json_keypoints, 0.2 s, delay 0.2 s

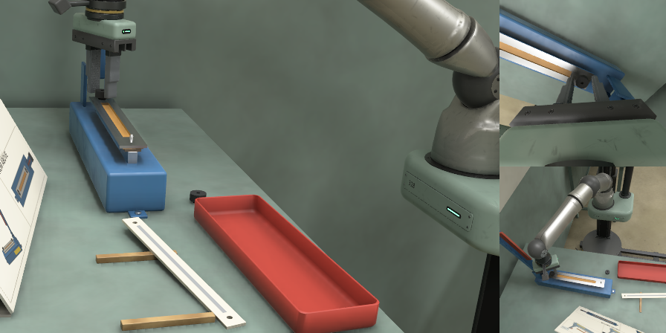R 692 -166 107, 0 0 -100, 50 -86 0, 34. Camera 916 1164 422, -34 -89 -31, -94 33 9
{"arm": {"points": [692.0, -165.8, 227.2, 678.2, -142.1, 107.2, 705.6, -189.1, 107.1]}}

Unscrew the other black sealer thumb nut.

{"arm": {"points": [691.5, -165.1, 225.3, 694.6, -137.7, 105.4, 688.6, -191.7, 105.2]}}
